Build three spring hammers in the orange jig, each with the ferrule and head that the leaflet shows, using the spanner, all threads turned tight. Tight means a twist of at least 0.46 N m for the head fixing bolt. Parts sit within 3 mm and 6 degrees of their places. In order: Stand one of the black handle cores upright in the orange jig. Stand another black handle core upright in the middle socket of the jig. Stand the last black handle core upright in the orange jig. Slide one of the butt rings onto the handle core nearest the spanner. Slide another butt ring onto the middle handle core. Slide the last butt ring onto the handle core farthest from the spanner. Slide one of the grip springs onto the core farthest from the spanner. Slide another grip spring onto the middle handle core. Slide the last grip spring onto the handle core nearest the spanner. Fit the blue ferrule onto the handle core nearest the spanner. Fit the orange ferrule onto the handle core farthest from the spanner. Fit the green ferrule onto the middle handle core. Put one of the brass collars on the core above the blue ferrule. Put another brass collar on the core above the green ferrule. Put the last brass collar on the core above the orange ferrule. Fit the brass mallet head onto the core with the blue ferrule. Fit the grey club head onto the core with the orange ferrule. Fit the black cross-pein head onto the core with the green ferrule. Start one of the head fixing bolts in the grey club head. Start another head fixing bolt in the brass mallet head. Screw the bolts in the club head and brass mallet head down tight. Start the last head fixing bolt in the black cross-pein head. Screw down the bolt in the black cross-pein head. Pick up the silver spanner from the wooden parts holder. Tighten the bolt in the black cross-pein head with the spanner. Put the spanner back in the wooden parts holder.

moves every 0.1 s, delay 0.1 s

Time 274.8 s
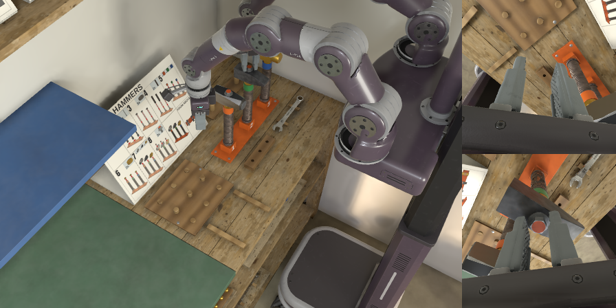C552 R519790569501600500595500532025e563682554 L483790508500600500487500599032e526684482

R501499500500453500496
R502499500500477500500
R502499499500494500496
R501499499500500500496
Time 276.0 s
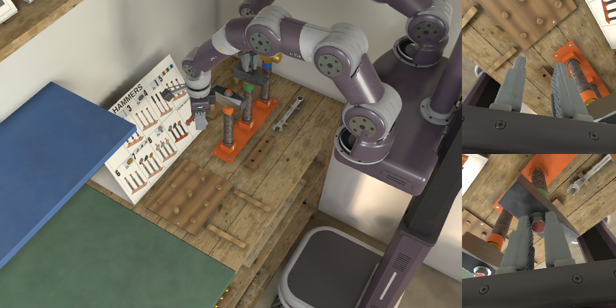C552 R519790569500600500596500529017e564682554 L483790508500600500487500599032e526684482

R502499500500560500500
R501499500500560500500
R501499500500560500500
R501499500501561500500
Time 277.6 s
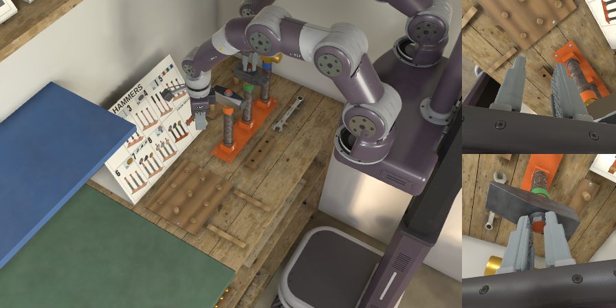C552 R519790569500600500401500511017e564682554 L483790508500600500487500599032e526684482

R501499499501560500500
R502499499501560500500
R501499500500560500500
R501499500500560500500
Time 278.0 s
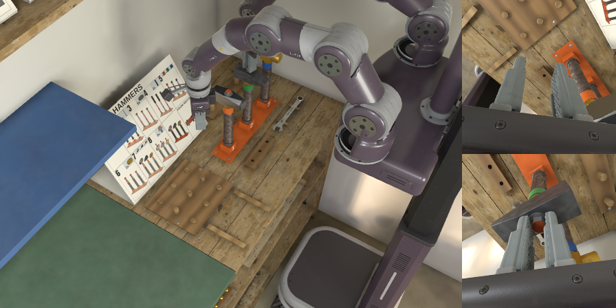C552 R519790569500600500446500584017e564682553 L483790508500600500487500599032e526684482

R501499500500547500500
R502499500500523500500
R501499500500506500500
hold
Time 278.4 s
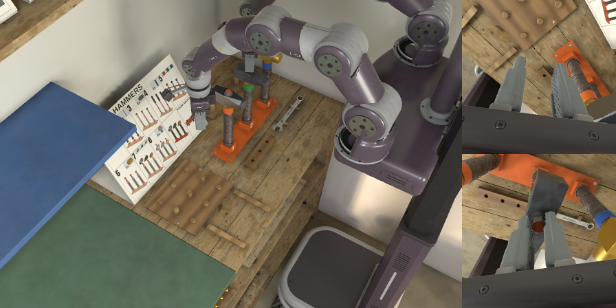C552 R519790569500600500507500600017e564682554 L483790508500600500487500599032e526684482

hold
R502499500500500500510
R502499500500500500508
R501499499500499500500
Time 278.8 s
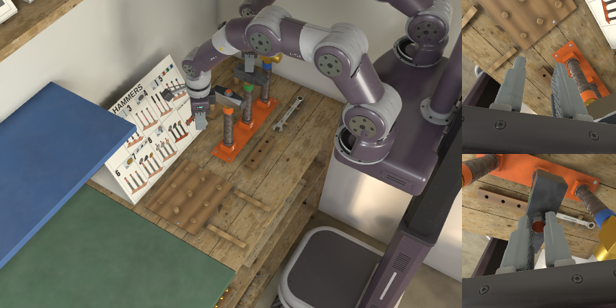C552 R519790569500600500508500600027e564682554 L483790508500600500487500599032e526684482

R501499499500482500500
R501499500500459500500
R501499500500445500500
R501500500500440501500
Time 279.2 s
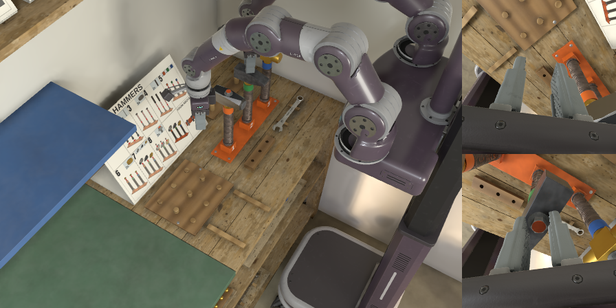C552 R519790569500600500480500598025e564682554 L483790508500600500487500599032e526684482

R501499499500440501500
R502499499500440500500
R502499500499440500500
R501499500499440500500
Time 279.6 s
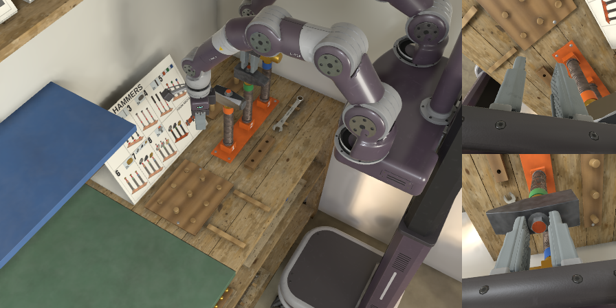C552 R519790569500600501412500547025e564682553 L483790508500600500487500599032e526684482

R501499500500440500500
R501499500500440500500
R501499500500440500500
R501499500500439500500
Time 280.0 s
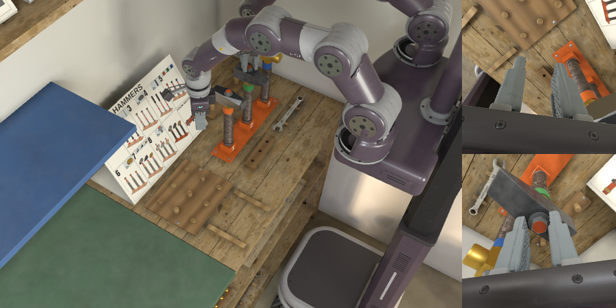C552 R519790569500600500408500461025e564682553 L483790508500600500487500599032e526684482

R501499499500441500500
R501499499499440500500
R501499500499440500500
R502499500500440500500
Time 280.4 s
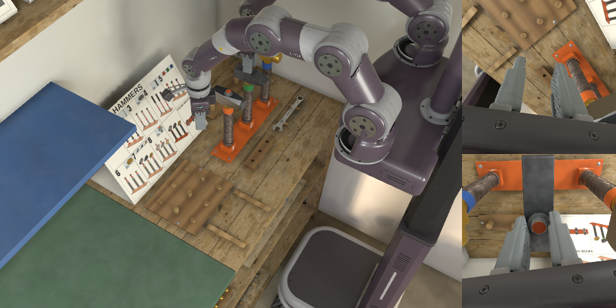C552 R519790569500600500472500404025e564682553 L483790508500600500487500599032e526684482

R502499500500440500500
R501499500500439500500
R501499500500440501500
R501499499500441501500
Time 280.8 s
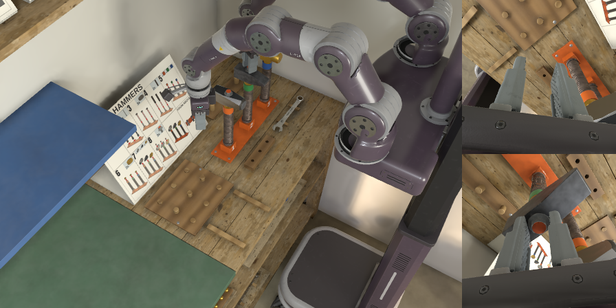C552 R519790569500600500557500418025e564683553 L483790508500600500487500599032e526684482

R501499499500440500500
R502499500500440500500
R502500500500440500500
R501500500500440500500
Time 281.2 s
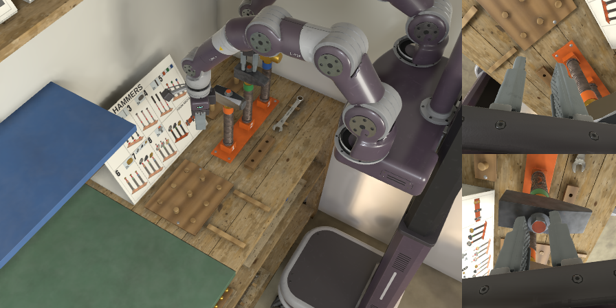C552 R519790569500600500600500492025e564682553 L483790508500600500487500599032e526684482

R501499499499440500500
R501499499499440500496
R501499500500457500500
R502499500500482500496
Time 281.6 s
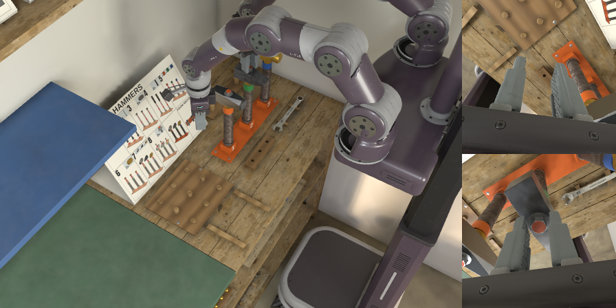C552 R519790569500600500569500572021e564683553 L483790508500600500487500599032e526684482

R501499500500496501500
R501499500500500501496
hold
R501499500500500500496
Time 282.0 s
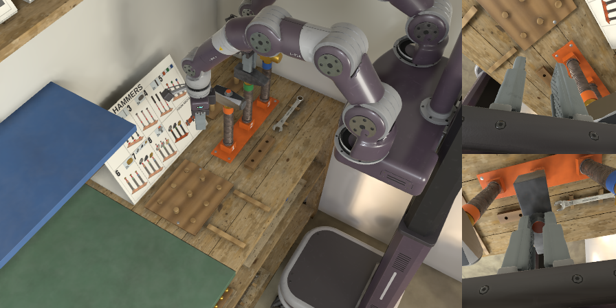C552 R519790569500600500556500583015e564683553 L483790508500600500487500599032e526684482

hold
R502499500500501500500
R502499500500518500500
R501499499500542500500
R501499499500556500500
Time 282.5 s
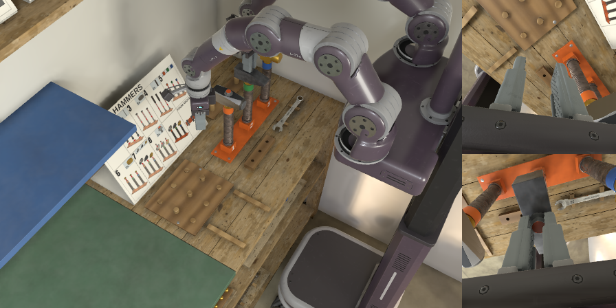C552 R519790569500600500565500576015e564682553 L483790508500600500487500599032e526684482

R501499500500560500500
R502499500500560500500
R502499500500560499500
R501499500501560499500
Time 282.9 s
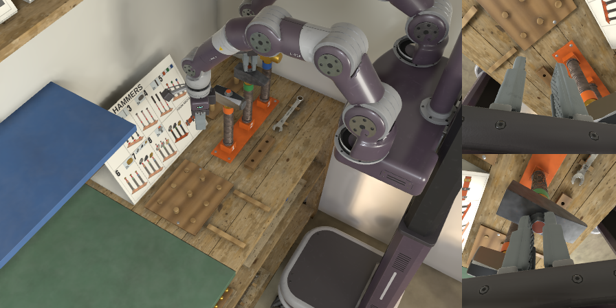C552 R519790569499600500600501502015e565682553 L483790508500600500487500599032e526684482

R501499500501559499500
R501499499500560500500
R502499500500560500500
R502499500500559500500
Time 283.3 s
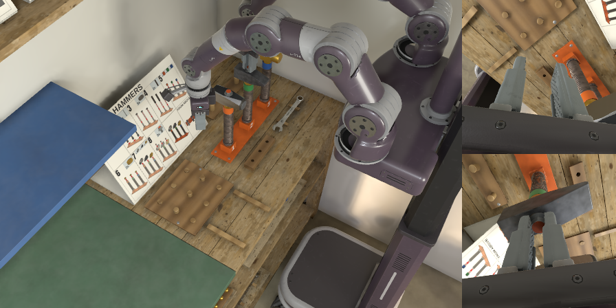C552 R519790569500600500565500424015e564683553 L483790508500600500487500599032e526684482

R501499500501560500500
R501499500501561500500
R501499500500560500500
R502499500500560500500
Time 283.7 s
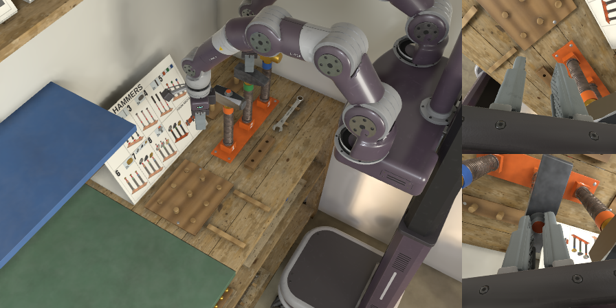C552 R519790569500600500482500402015e564683553 L483790508500600500487500599032e526684482

R502499500500560500500
R502499500500560500500
R501499500501560500500
R501499499501560499500
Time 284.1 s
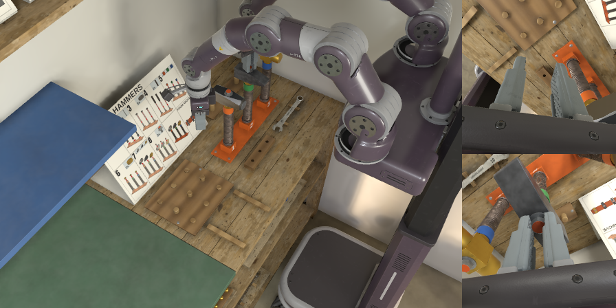C552 R519790569500600500413500451015e565683553 L483790508500600500487500599032e526684482

R501499499500559500500
R502499500500560500500
R502499500500560500500
R501499500500560500500
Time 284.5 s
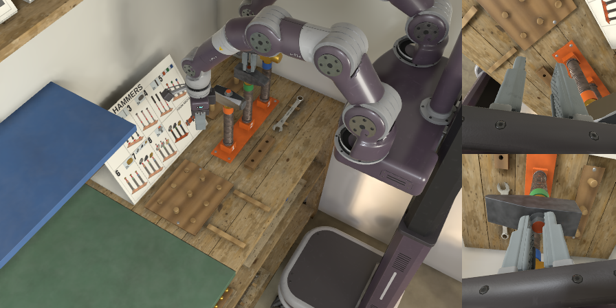C552 R519790569500600500407500537015e565683553 L483790508500600500487500599032e526684482

R501499500501560500500
R501499500501561500500
R502499499501559500500
R502499500500542500500
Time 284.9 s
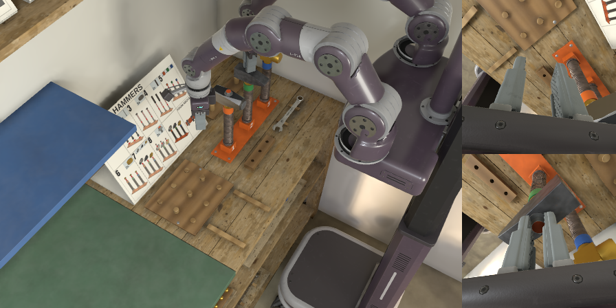C552 R519790569500600500470500596015e565683553 L483790508500600500487500599032e526684482

R501499500500519500500
hold
hold
hold
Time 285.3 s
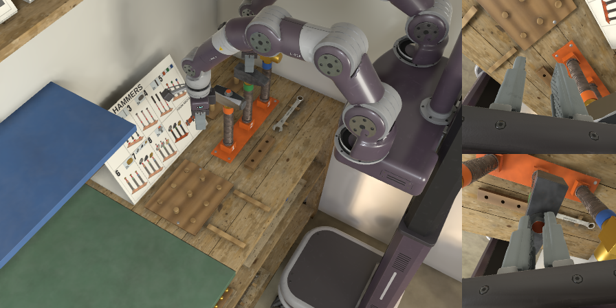C552 R519791569500600500508500600015e565683553 L483790508500600500487500599032e526684482

hold
hold
R502499499
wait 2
R502499500500500500510
hold
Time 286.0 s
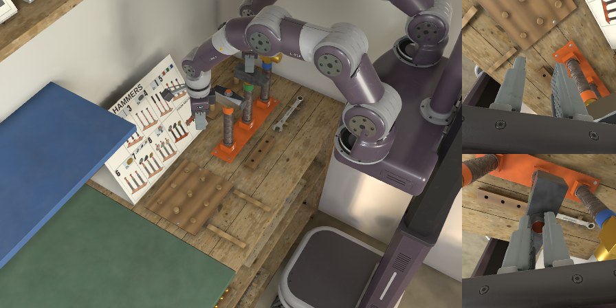C552 R519791569500600500508500600015e565683553 L483790508500600500487500599032e526684482

hold
R501499499500483500500
R501499499500458500500
R501499500500443500500
